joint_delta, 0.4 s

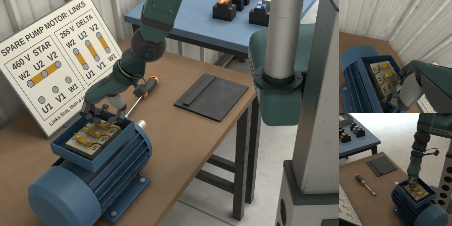R joints -90 42 116 -17 6, 44 543 207, -6 4 -100, 8 100 3, 7, tips 17 31 106, 18 62 108, 7 44 73. Torso joints 774. Base. Camera -720 336 868, 77 5 -64, 1 -100 -6

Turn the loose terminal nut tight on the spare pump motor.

R496504525433505501t500500500i500500500m500500501
